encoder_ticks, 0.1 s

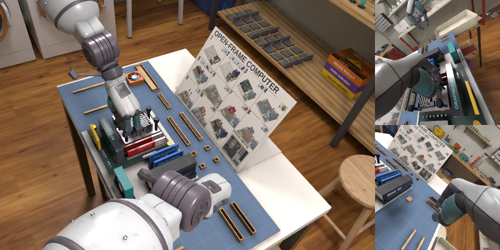R joints 138 69 -128 100 -93 36 -166, 750 -428 182, 0 0 -100, 95 32 0, 8, tips 21 38 153, 23 79 155, 8 55 93. L joints 125 30 -122 104 91 -25 3, 673 -44 104, 0 0 -100, -36 93 0, 5, tips 22 -46 153, 34 -73 154, 8 -70 153. Torso joints 469. Camera 501 -738 926, 33 58 -75, 91 -41 8
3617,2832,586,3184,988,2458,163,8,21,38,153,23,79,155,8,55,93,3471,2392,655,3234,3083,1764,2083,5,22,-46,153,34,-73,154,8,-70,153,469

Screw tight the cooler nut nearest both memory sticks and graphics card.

3617,2832,586,3184,988,2458,163,8,21,38,153,23,79,155,8,55,93,3460,2395,670,3226,3123,1751,2018,0,24,-66,146,32,-62,151,8,-63,150,469
